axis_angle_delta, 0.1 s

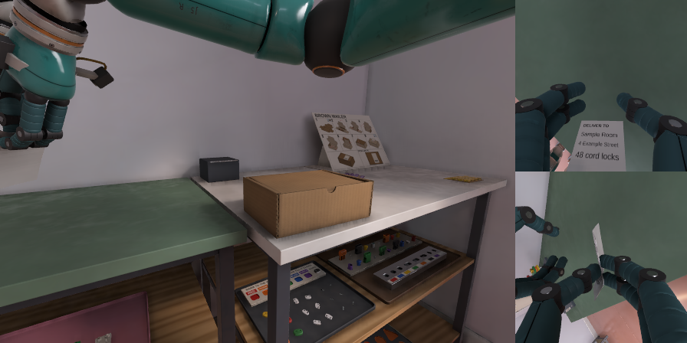R 600 101 949, 50 45 -74, -55 -50 -67, 0, tips 0 -8 145, 12 5 146, -12 7 146. L 691 172 946, 23 31 -92, 66 -74 -8, 36, tips 0 27 146, 12 -26 147, -12 -26 147. Base. Camera 176 -45 954, 86 -47 -18, -48 -88 0

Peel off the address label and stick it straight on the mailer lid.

right position: 0.0 0.0 0.0; thumb: 0.0 0.7 -0.3; index: 0.0 -0.5 -0.2; middle: 0.0 -0.4 -0.2
left position: 0.0 0.0 0.0; gripper: 3.6; thumb: 0.0 0.1 0.0; index: 0.0 0.0 0.0; middle: 0.0 0.0 0.0
base: 0.0 0.0 -0.2
